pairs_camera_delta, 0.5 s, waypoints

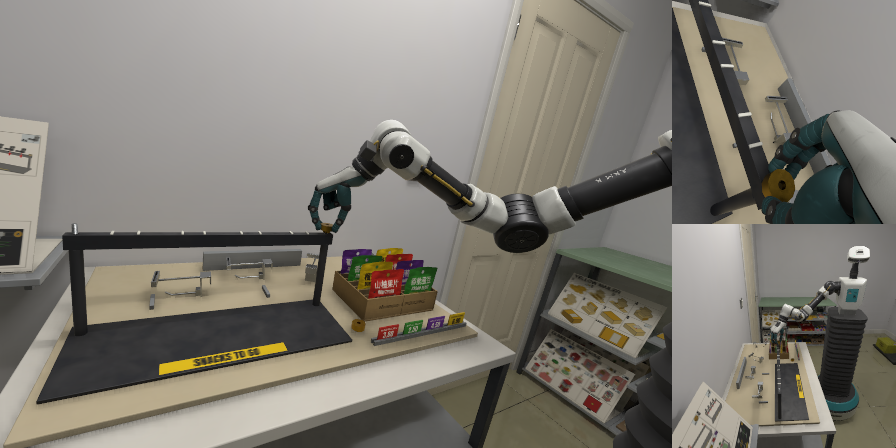R -18 2 680, -14 96 23, -93 -21 31, 21, tips 16 30 124, 24 64 126, 7 66 125, -10 43 56, -22 42 51. Base. Camera 1230, 14 -96 -24

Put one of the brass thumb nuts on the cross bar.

position x=+1 y=-1 z=+3 rotation rx=-8.4 ry=+60.3 rz=+14.6 grip=-15 thumb thumb_x=+0 thumb_y=+17 thumb_z=-6 index index_x=-2 index_y=-10 index_z=-3 middle middle_x=+0 middle_y=-12 middle_z=-4 ring ring_x=+0 ring_y=+0 ring_z=+0 little little_x=+1 little_y=-1 little_z=+1 | base forward=-1 left=+0 turn_left=+0.0
